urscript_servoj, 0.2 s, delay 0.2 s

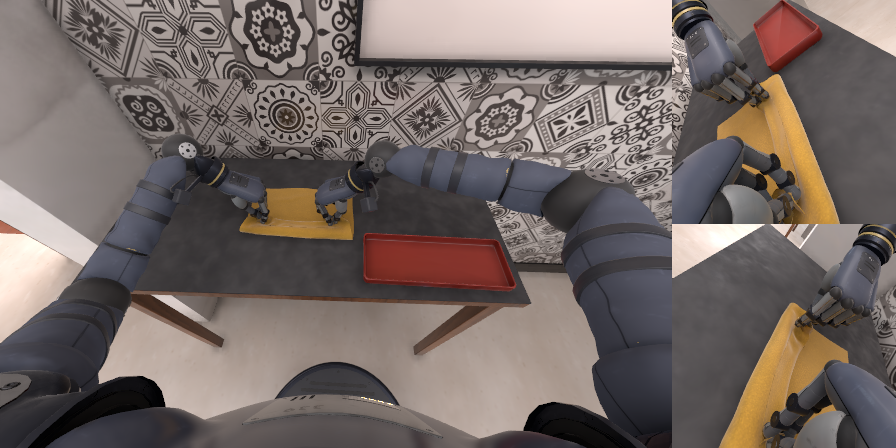R joints 79 23 -94 87 97 -47 -28, 517 37 36, 0 0 -100, 9 100 0, 0, tips 15 38 125, 24 48 125, 6 48 126, -10 43 56, -22 42 51. L joints 35 37 -21 90 79 -94 -59, 517 233 35, -1 0 -100, -8 100 0, 0, tips 16 -55 120, 26 -61 125, 4 -32 116, -10 -43 56, -22 -42 51. Torso joints 642. Base. Head 3 53. Camera 124 4 544, 60 3 -80, 5 -100 0
servoj([1.3840, 0.4082, -1.6484, 1.5218, 1.6909, -0.8134, -0.4801]) # right
rq_move(255) # right
set_thumb([0.015, 0.038, 0.125]) # right
set_index([0.024, 0.048, 0.125]) # right
set_middle([0.006, 0.048, 0.126]) # right
set_ring([-0.010, 0.043, 0.056]) # right
set_little([-0.022, 0.042, 0.051]) # right
servoj([0.6106, 0.6406, -0.3716, 1.5742, 1.3784, -1.6420, -1.0331]) # left
rq_move(255) # left
set_thumb([0.016, -0.055, 0.120]) # left
set_index([0.026, -0.061, 0.125]) # left
set_middle([0.004, -0.032, 0.116]) # left
set_ring([-0.010, -0.043, 0.056]) # left
set_little([-0.022, -0.042, 0.051]) # left
set_torso([0.642])
set_base([0.000, 0.000, 0.0000])
set_head([0.0520, 0.9297])

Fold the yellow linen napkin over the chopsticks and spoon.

servoj([1.3836, 0.4259, -1.6450, 1.5339, 1.6918, -0.8165, -0.4858]) # right
rq_move(140) # right
set_thumb([0.015, 0.016, 0.124]) # right
set_index([0.024, 0.077, 0.125]) # right
set_middle([0.006, 0.076, 0.125]) # right
set_ring([-0.010, 0.041, 0.064]) # right
set_little([-0.021, 0.039, 0.058]) # right
servoj([0.6081, 0.6503, -0.3644, 1.5735, 1.3852, -1.6445, -1.0414]) # left
rq_move(148) # left
set_thumb([0.015, -0.016, 0.124]) # left
set_index([0.024, -0.077, 0.125]) # left
set_middle([0.007, -0.071, 0.126]) # left
set_ring([-0.010, -0.041, 0.064]) # left
set_little([-0.021, -0.040, 0.058]) # left
set_base([0.000, 0.000, -0.0001])
